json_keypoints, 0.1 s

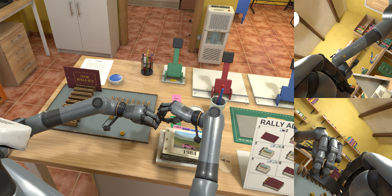R 643 -60 176, 0 72 -69, -2 69 72, 20, tips 17 29 124, 25 65 125, 6 65 125, -13 41 57. L 582 -51 177, 37 -72 -59, 5 65 -76, 1, tips 16 -37 123, 24 -55 125, 6 -55 125, -14 -42 57. Base. Camera 12 -329 870, 66 37 -65, 50 -86 3
{"right": {"points": [643.4, -146.6, 259.2, 643.6, -73.6, 161.9, 642.7, -46.2, 190.7], "thumb": [16.5, 28.8, 123.7], "index": [25.1, 65.0, 124.7], "middle": [5.6, 65.1, 125.0], "ring": [-13.4, 41.5, 57.3]}, "left": {"points": [538.2, 34.9, 248.1, 582.6, -44.2, 168.8, 581.6, -57.9, 184.7], "thumb": [16.4, -37.5, 123.3], "index": [24.2, -55.3, 124.8], "middle": [5.6, -54.6, 124.9], "ring": [-13.5, -42.4, 56.9]}, "base": [0.0, 0.0, 0.000]}

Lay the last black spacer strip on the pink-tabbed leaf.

{"right": {"points": [643.5, -146.6, 259.4, 643.4, -68.5, 167.5, 642.9, -51.3, 185.4], "thumb": [17.7, 38.8, 120.8], "index": [25.1, 61.4, 123.9], "middle": [5.6, 59.5, 123.2], "ring": [-13.3, 41.6, 57.1]}, "left": {"points": [538.2, 34.8, 248.0, 582.7, -42.5, 166.7, 581.5, -59.7, 186.7], "thumb": [16.3, -34.0, 123.3], "index": [24.7, -59.3, 124.7], "middle": [5.6, -59.1, 124.9], "ring": [-13.3, -41.6, 57.5]}, "base": [-0.1, 0.0, 0.000]}
